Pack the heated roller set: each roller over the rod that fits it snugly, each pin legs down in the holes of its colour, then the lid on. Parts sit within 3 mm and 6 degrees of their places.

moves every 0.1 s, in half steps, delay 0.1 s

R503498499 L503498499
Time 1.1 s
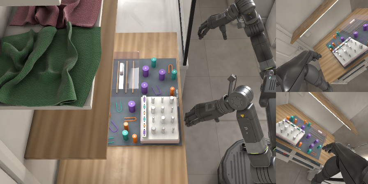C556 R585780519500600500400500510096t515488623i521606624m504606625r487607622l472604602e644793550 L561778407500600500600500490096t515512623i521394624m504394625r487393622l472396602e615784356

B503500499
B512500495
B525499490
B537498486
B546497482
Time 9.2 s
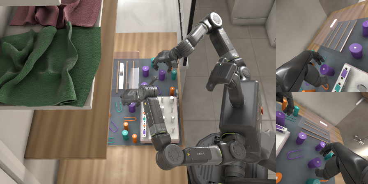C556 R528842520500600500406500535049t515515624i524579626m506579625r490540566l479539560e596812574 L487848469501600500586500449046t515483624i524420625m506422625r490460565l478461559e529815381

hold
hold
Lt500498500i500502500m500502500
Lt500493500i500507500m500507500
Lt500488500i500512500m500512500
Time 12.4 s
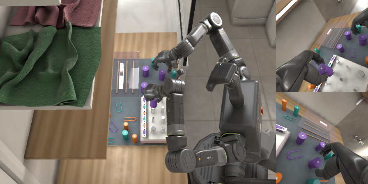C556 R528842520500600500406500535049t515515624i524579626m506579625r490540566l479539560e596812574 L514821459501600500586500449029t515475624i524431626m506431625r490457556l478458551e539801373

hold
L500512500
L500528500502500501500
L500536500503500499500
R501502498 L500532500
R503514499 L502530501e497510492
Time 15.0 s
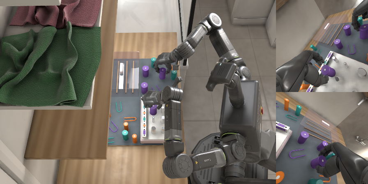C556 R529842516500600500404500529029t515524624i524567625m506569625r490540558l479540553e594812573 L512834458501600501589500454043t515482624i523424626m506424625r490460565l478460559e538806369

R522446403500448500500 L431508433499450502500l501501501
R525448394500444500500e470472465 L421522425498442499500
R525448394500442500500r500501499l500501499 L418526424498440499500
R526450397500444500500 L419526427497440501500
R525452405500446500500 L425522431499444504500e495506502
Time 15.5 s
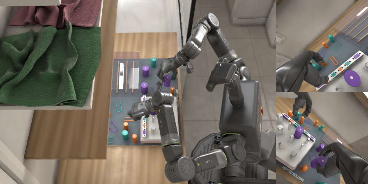C556 R534829492500600500401500483029t515524624i524567625m506569625r490541557l478542551e587805564 L493837441501600501600499498043t515482624i523424626m506424625r490460566l479461560e538808365

R522460419498454499500r500502499 L438518442499454502500e497502503
R518468436498464499500 L451514454499462502500
R512480457498476499500 L468510471497474501500
R508486473499486502500 L481506482497484501500
R504492489 L492500493
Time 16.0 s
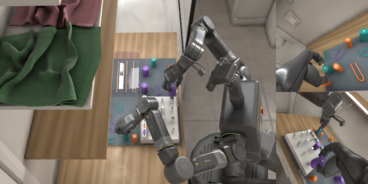C556 R538822475500600500412500453029t515524624i524567625m506569625r490543556l478542550e581802557 L480841429500600500595500531043t515482624i523424626m506424625r490460566l479461560e537809366

R503494497500498500500
hold
hold
hold
hold
R504498501
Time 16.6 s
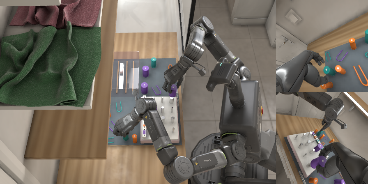C556 R538821474500600500413500451029t515524624i524567625m506569625r490543556l478542550e580802556 L479842428500600500594500533043t515482624i523424626m506424625r490460566l479461560e537809366

L503496503
R504498501
R504498501
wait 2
R501512498501500503500 L502514501
R499526497 L501530503
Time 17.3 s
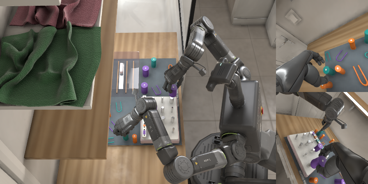C556 R539821474500600500413500451029t515524624i524567625m506569625r490543556l478542550e580802557 L479842428500600500594500533043t515482624i523424626m506424625r490460566l479461560e537809366

R499536497502500501500 L502540501
R498532499502500501500 L502534501t500497500i500505500m500503500
R503530499 L502520501t500491500i500510500m500509500
R503530499 L502506501t500488500i500514500m500512500
R502538501e500514511 Lt500488500i500507500m500512500
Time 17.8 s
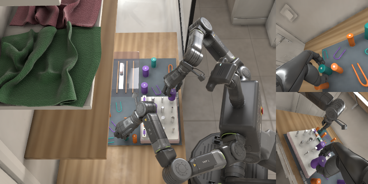C556 R538831473499600502413500451028t515524624i524567625m506569625r490543556l478542550e579805558 L479850428500600500594500533027t515475625i524433626m506432626r490460566l479461560e536813365

R502548501 Lt500496500i500506499m500506500
R504546501 Lt500498499m500501499
R504534501t501510498i499494499m500495499 Lt501493497i499507498m500503497r500500498l500499498
R502516501t500504500i500498500m500498500 Lt501489497m500504497r500500497l501500497
Rt500499500i500501500m500501500
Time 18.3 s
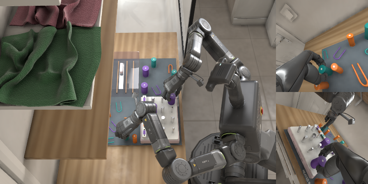C556 R538840474499600502413500451029t515524624i524567625m506569625r490543556l478542550e579809560 L479850428500600500594500533021t515473624i524437626m506435625r490460565l479461559e536813365

Rt500499500i500501500 Lt501489498i499507498m500505499r500500497l501500497
Rt500498500i500502500m500502500 Lr500500497
R502498501t500498500i500502500m500502500 Ll500500498
Rt500495500i500506500m500505500r500499501l500499501 Lt502489497r500500497l500500498
Rt500496500r500499502l501497503 Lt502488497l500500498
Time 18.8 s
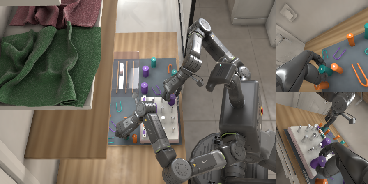C556 R538840473499600502413500451036t515521624i524571626m506573625r490543556l478542551e578809560 L479850428500600500594500533021t515472624i524438626m507436625r490460560l479461555e536813365

Ri499505500r500498506l500499504 Lr500499497l500499498
Rr500499504l501498504 Lm499506498l500499498
Rr500497504l500499505 L502494501t501488497i499508498
Rr500499505 L502480501t501487497r499499499l500499499
Rl500500503 L504460501l500499499e505480508
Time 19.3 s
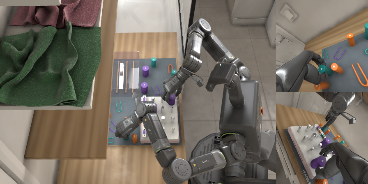C556 R538840473499600502413500451043t515518624i523576626m506576625r490539563l478539557e578809560 L479849428500600500594500533020t515472624i524438626m506436625r490459557l479459552e536813365

Rl501500502 L506438502r500499499e508472512
R504496501 L508422507t502486496r500499499l500499499e509464521
R502482501r500500501 L518426522500502500500
R500462504 L531434537500504500500i498508497m500506497r500498499
R506456519500502500500 L544448553500506500500
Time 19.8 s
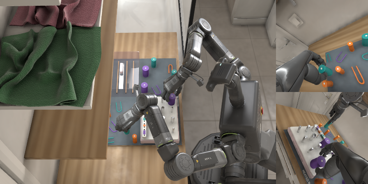C556 R538837474499600502413500451043t515518624i523576626m506576625r490540566l479539559e579808560 L482833432500600500595500532020t515472624i524438626m506436625r490458556l478458551e538804370

R509464540500504500500 L554458565500506500500
R511484566500508500500 L561466576500508500500e502470552
R514502589498510499500 L566470585500510500500e504468557
R518518601498510499500 L568472586500510500500e505468560
R519522603498510499500 L567472583500508500500e506472562
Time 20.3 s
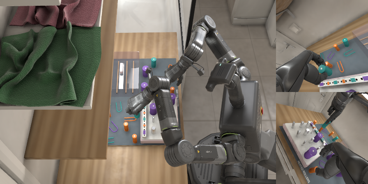C556 R540834491499600501410500456043t515518624i523576626m506576625r490540566l479539559e589812571 L496824451500600500597500525020t515472624i524438626m506436625r490457556l478458551e539797383

R519524603500512500500 L568472581500508500500e509472566
R517524603500512500500 L566476580500508500500e511476568
R514520593500510500500 L561478576500510500500e512478564
R513518580501508498500 L556486566501508498500e510486557
R510514557501506498500 L539500545501506498500e505494538
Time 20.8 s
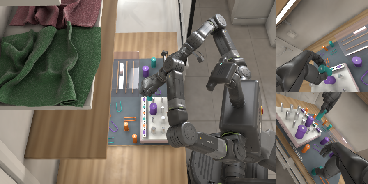C556 R544840513499600500407499464043t515518624i523576626m506576625r490540566l479539559e605822582 L510819470500600499598500518020t515472624i524438626m506436625r490457556l478458551e541791396

R506508534 L520512520
R503502514500502500500 L507512505
L503506499502500501500
hold
hold
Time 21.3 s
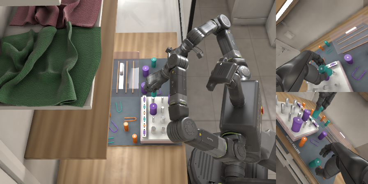C556 R545842520500600499406500466043t515518624i523576626m506576625r490540566l479539559e612826585 L514821474500600500599500517020t515472624i524438626m506436625r490457556l478458551e541791401

hold
hold
L500498496
R500496496 L500498494
hold
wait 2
